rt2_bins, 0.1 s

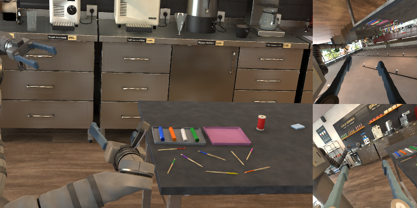R 367 -377 169, 34 94 -1, 90 -33 -28, 111. L 425 234 239, 32 -95 -4, 86 27 42, 85. Camera -271 -1370 699, 58 74 -35, 80 -60 7

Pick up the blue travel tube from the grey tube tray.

0 128 131 133 149 132 136 110 125 127 128 112 127 115 163
